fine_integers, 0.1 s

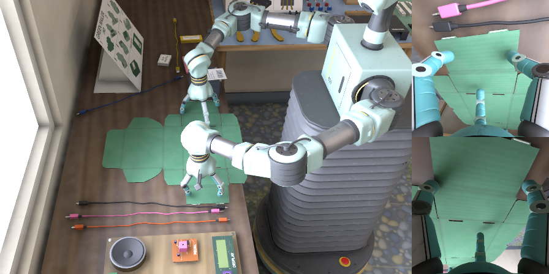R 532 -139 823, -10 4 -99, -94 32 11, 142, tips 0 -82 146, 71 41 146, -71 41 147. L 546 224 825, -14 -6 -99, 92 36 -15, 99, tips 0 57 146, 50 -29 147, -50 -29 147. Base. Camera 637 1112 1892, -7 -72 -69, -100 7 3
53160,-13922,82268,17867,-25074,-1365,14210,0,-8160,14637,7111,4091,14632,-7112,4074,14690,54551,22394,82503,-17241,-25216,1895,9859,0,5695,14627,4960,-2884,14703,-4981,-2885,14672,0,0,0

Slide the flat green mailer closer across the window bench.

52916,-13897,82061,17823,-24946,-1570,14210,0,-7655,14817,7112,4083,14671,-7108,4061,14697,54238,22284,82134,-17162,-25071,2136,9587,0,5239,14656,4986,-2910,14702,-4979,-2925,14654,-937,-63,0
